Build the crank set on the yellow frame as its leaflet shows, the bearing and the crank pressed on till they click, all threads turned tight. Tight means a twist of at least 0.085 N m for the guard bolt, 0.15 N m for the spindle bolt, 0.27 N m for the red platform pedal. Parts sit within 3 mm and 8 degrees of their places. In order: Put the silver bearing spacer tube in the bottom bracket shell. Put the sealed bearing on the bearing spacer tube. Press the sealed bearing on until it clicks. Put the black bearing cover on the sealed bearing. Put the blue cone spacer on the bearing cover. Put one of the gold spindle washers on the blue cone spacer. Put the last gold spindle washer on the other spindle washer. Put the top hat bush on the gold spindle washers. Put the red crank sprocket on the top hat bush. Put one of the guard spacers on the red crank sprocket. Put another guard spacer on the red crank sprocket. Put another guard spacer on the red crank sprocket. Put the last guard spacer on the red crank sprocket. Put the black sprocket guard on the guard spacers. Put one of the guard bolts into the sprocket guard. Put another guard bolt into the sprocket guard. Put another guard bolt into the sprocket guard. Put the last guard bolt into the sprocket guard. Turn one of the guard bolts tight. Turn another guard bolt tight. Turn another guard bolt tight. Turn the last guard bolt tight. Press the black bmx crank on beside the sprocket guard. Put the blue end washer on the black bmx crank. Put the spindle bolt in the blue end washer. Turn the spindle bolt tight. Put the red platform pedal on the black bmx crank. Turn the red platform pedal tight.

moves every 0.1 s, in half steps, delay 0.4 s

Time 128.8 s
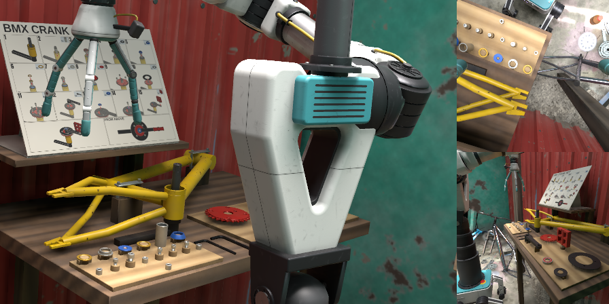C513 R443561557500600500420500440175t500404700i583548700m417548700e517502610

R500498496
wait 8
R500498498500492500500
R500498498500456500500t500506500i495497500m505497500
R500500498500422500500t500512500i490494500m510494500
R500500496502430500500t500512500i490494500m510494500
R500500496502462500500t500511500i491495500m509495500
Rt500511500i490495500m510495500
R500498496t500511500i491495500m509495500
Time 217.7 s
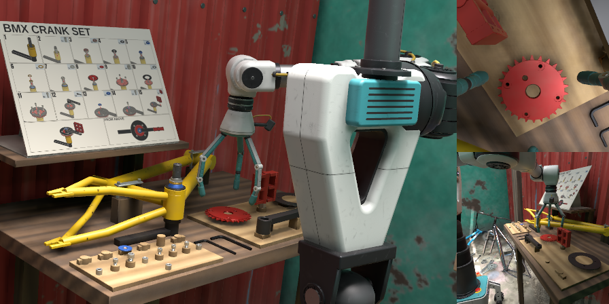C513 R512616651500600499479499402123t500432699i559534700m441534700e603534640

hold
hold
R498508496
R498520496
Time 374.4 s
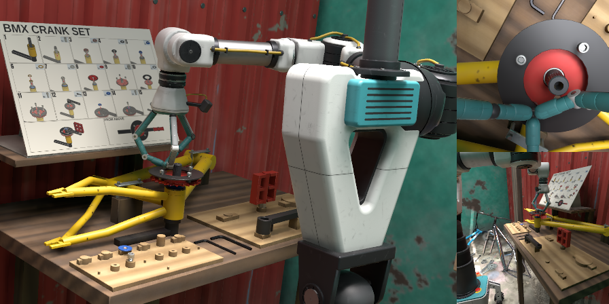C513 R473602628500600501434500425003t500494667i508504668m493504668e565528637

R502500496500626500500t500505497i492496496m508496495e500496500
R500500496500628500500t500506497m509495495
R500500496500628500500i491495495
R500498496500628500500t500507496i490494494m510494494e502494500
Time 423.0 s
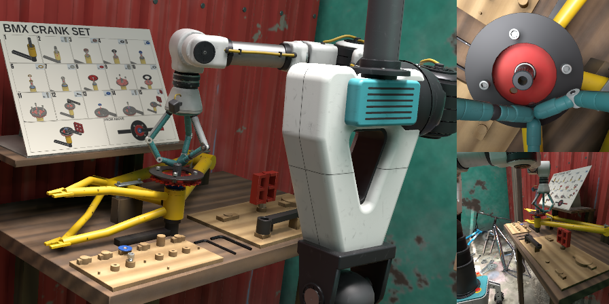C513 R481602631500600500442500582002t500494666i508503667m493505667e572529639

R498498496502642500500t500509495i487495492m511491492
R498498496502634500500
R498500496502592500500e502496500
R500500498500546500500
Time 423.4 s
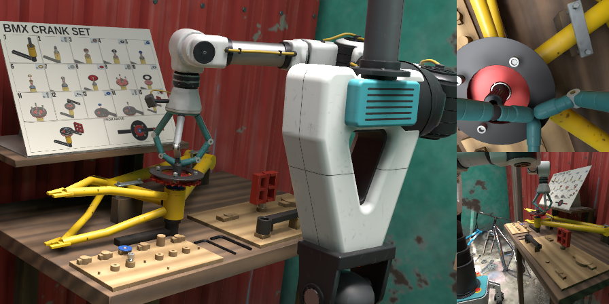C513 R481602631500600500527500596002t500494666i508503667m493505667e572528639

hold
hold
hold
R500498496500498500500t500506497i489496494m508492495
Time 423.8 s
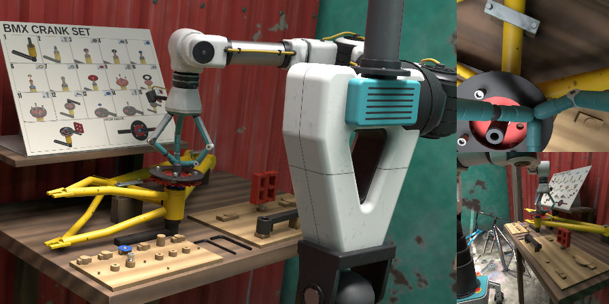C513 R481602631500600500583500555002t500494666i508503667m493505667e572527639

R500498496500488500500t500502499i496499498m503497498
R500496496500448500500t500499500i501500500m500501500
R500496498502402500500i501501500m499501500
R500494498500372500500t500498500i502501500m498501500e500504500
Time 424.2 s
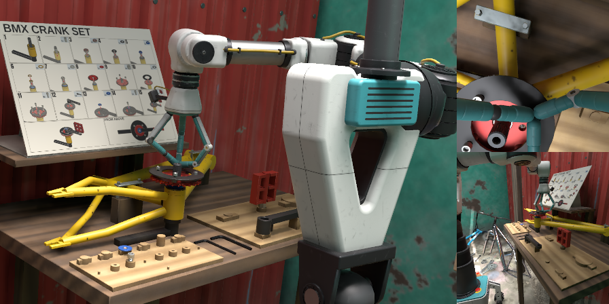C513 R481602631500600500585500553002t500494666i508503667m493505667e572527639

R500494498500362500500t500496500i503502500m497501500
R500494498500360500500t500495501i502502500m497501500
R500498498500358500500e504510502
R500500498500358500500t500498501
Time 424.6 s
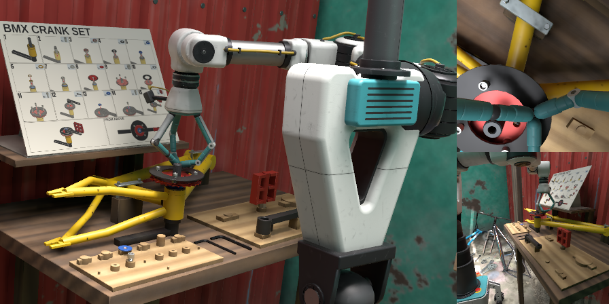C513 R481602631500600500550500587005t500493666i509504667m492506667e572528639

R500502498500358500500e504506502
R500502498500358500500
R500500498500358500500
R498498498500358498500e500508500
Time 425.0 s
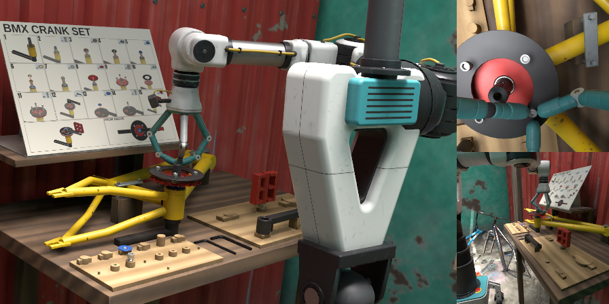C513 R481602631500600500464500593012t500488667i511506667m490507667e572529639

R498498498500368498500
R498498496500408500500
R500500496500454500500
hold
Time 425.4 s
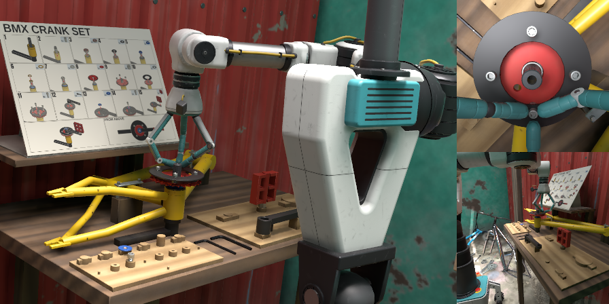C513 R481602631500600500409500541012t500488667i511506667m490507667e572530639

hold
hold
R500498498500502500500t500502500i498499500m502498500
R500496498500504500500t500504500i496498500m504497500
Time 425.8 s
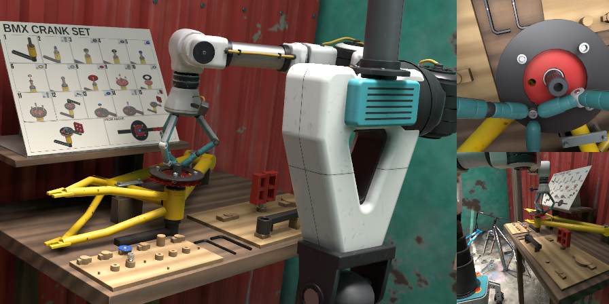C513 R480603631500600500400500491012t500488667i511506667m490507667e572531639

Rt500504500i496498500
R500498496502512500500t500504500i500501500m504498500
R500498496502552500500t500505500i501501500m499500500e502494500
R500500496500596500500t500502499i496498498m504498498
R498500496500628500500t500502498i493496497m506496496
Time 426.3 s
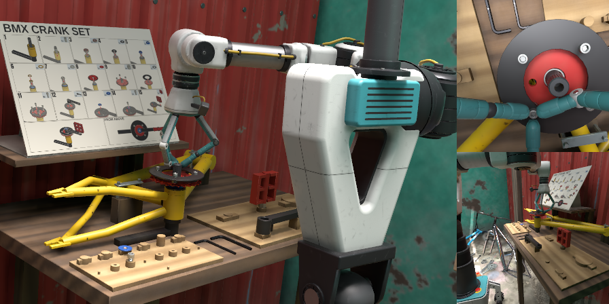C513 R480602631500600500400500492006t500491667i509505668m492505667e572531639

R498500498500638500500t500503498i492495496m508495496e502496500
R500498498500640500500t500504498i492496496m508495496
R500498496500640502500t500505497i491496495m509495495
R500498496502640500500t500506497i490495495e502494500
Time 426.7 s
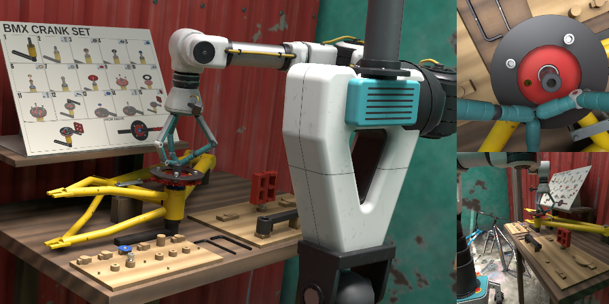C513 R481602631500600500405500530002t500495666i508505667m493504667e572530639

R500498496502642500500t500506496i490495494m510495494
R500498496500642500500t500507496i489494493m511494493
R500498496500640502500e502494500
R500498498500640500500t500508495i487494492m512493492
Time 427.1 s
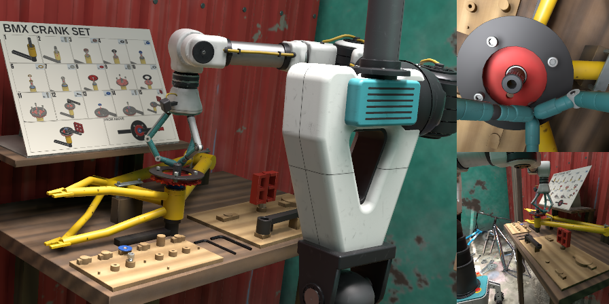C513 R480602631500600500452500588002t500494666i508504667m493504668e572529639

R500498496500632500500
R498498496502592500500
R500498498502546500500
hold
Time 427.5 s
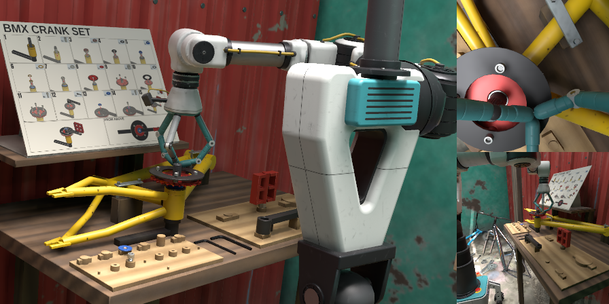C513 R480602631500600500537500593002t500494666i508504667m493504667e572528639

hold
hold
R500498498500498500500t500507496i490495494m510495494
R498498498500490500500t500502499i496498498m504498498
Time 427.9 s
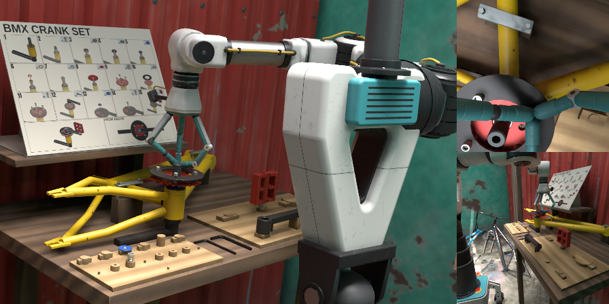C513 R480602631500600500585499553002t500494666i508504667m493504667e572527639

R498498498500448500500t500499500i501500500m499500500
R500496498500402500500t500498500i501501500m499501500e506506502
R500496496500372500500t500498500i502501500m498501500
R500494496498362500500t500497500i503502500m498502500e506504502
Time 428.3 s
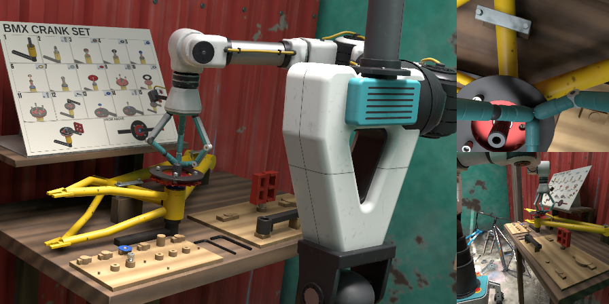C513 R480602631500600500584499555002t500494666i508504668m493504667e572527639

R500496498498358500500t500496500m497502500
R500496500500358500500t500497501
R500500498500358500500t500498501e500504500
R500500498500358500500
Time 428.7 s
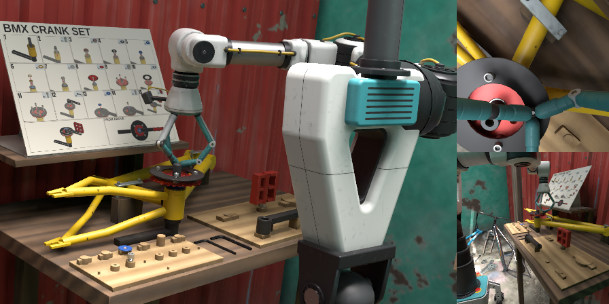C513 R480602631500600500530500596007t500491666i510505668m491505668e572528639

R500500496500358500500
R500502498500358500500
R500502498500358500500e500506500
R498500498500368500500
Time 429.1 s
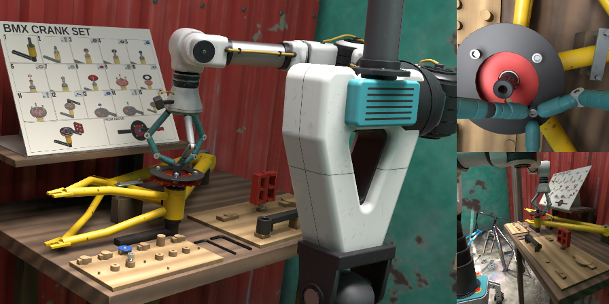C513 R480602631500600500454500589012t500488667i511506668m489506668e572529639

R498498496500408500500
R500498496
R500498498502486500500
hold
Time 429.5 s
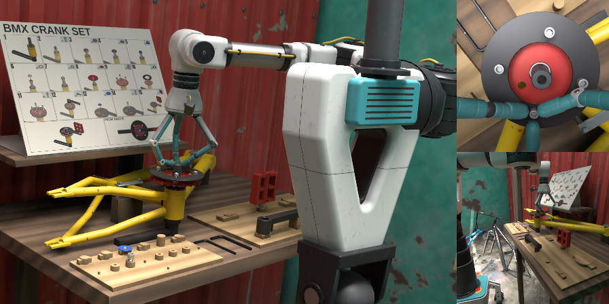C513 R480603632500600500401500510012t500488667i511506668m489506668e572530639

hold
R500498496500502500500t500502501i497499500m503499500
R500498496500504500500t500504501i495498500m505498500
Rt500505500m504497500
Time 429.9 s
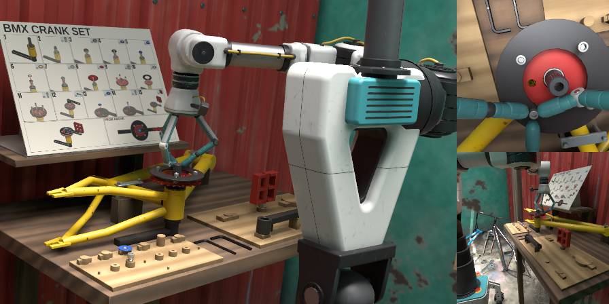C513 R480603632500600500400500490012t500488667i511506668m489506668e572530639

R500498498500512500500t500506500i500500499m501499500
R500498498500552500500t500503497i496498497m505497497
R500498496500598500500t500502497i495497497m506497496e506500502
R500498496500628500500t500503497i493496497m507496496
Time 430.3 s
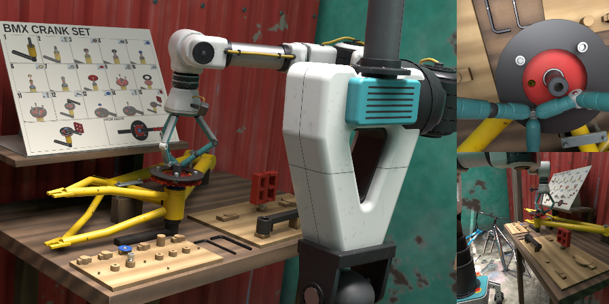C513 R480603631500600500400500491006t500491668i509505668m492505668e572530639

R502498496500638500500t500505498e502492500
R502498496500640500500i492497496m507495496
R500498496500640500500t500505498i491496496m507494496
R500500496500640500500t500506497i490496495m508494495e500496500
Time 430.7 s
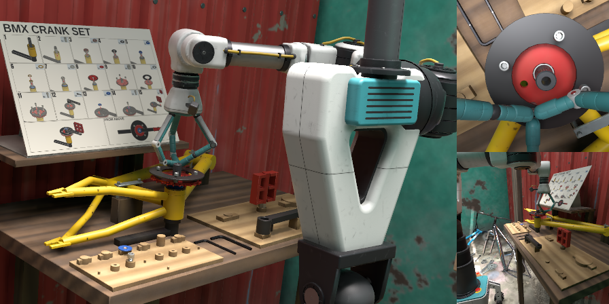C513 R480603631500600500405500530003t500494666i508504667m493504667e572530639

R500500496500642500500i490495494m509493494
R500498496500642500500t500507496i489495493
R500498496500642500500i488494493m510492494
R500500496500640500500t500508495i487494492m511491493e500494500
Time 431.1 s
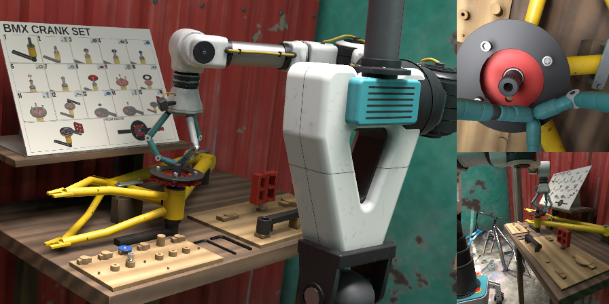C513 R480603631500600500472500596002t500494666i508504667m493505668e572529639

R500500496500632500500
R498498496502592500500
R498498496502546500500
hold
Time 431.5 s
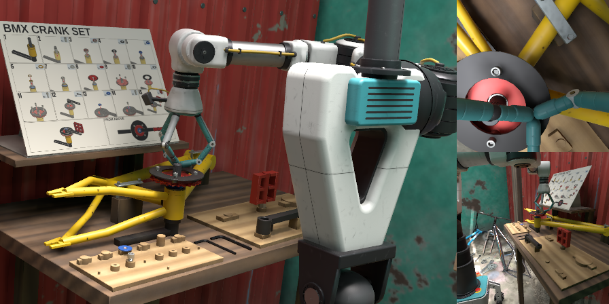C513 R480603631500600499557501582002t500494666i508504667m493505667e572528639

R500500498500502500500
Rt500509495i486494491m511490492
Rt500507497i489495494m508493495
R500498496t500502499i496498498m503497498
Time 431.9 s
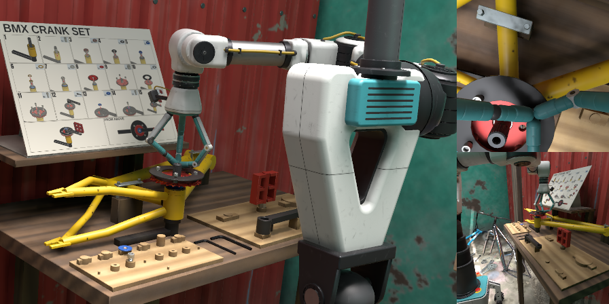C513 R480602631500600500585500553002t500494666i508504667m493505667e572527639

R500498496500490500500t500499500i501500500m500500501
R500496496500448500500t500498500i501501500m499501500
R500496498500402500500t500498500i502501500m498501500e500502500
R500494498502372500500t500497500i502501500m497502500
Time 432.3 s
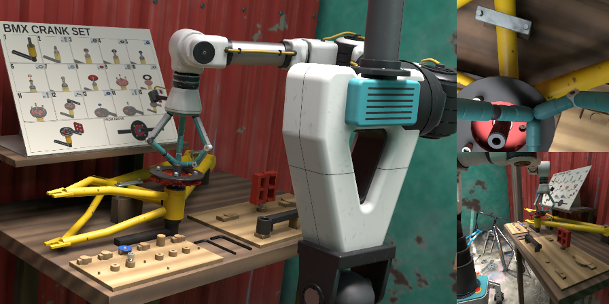C513 R480603631500600500585500553002t500494666i508504667m493505667e572527639

R500494498502362500500t500497500i502501500m497502500
R500496498500358500500t500497500i502501500m498501500
R500498498500358500500t500498501i501501500e504508502
R500500498500358500500
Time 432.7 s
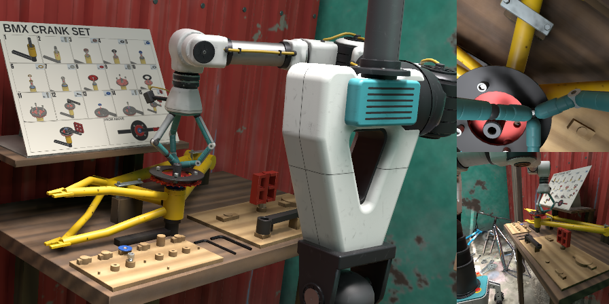C513 R480602631500600500550500587007t500491666i510504667m491506668e572527639

R500500498500358500500t500499501i500501500
R500500498500358500500e500504500
R500502498500358500500
R500500498500358500500
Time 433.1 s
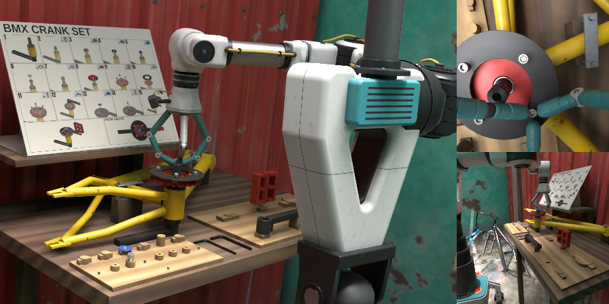C513 R480602631500600500464500593012t500488667i511506668m489507668e572529639

R500500498500366500500
R498498498500408500500
hold
hold
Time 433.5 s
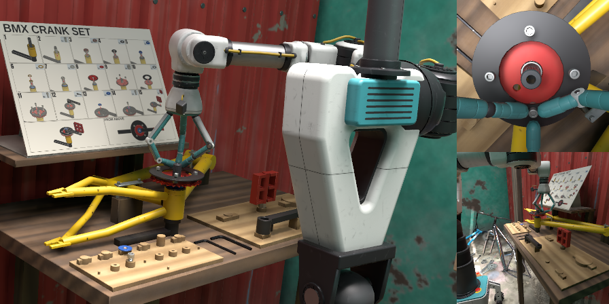C513 R480603631500600500409500541012t500488667i511506668m489507668e572530639

R500498496502498500500
hold
hold
Rt500503500i497499500m502498500
